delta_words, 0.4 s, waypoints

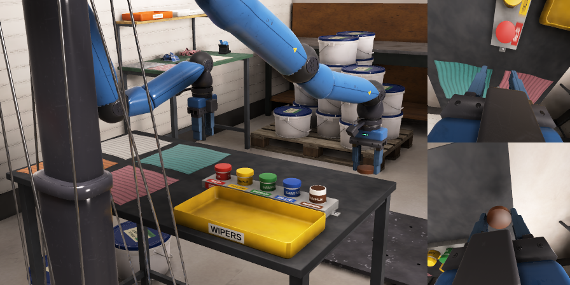R 435 549 1478, 0 100 0, 80 0 -60, 52. L -46 474 1628, 0 100 0, -60 0 -80, 50. Base. Camera 1485, -1 30 96, 100 3 0

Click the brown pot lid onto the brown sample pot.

R left 132 up 19 near 78 tipaway 0 close 10 L right 0 B500500500
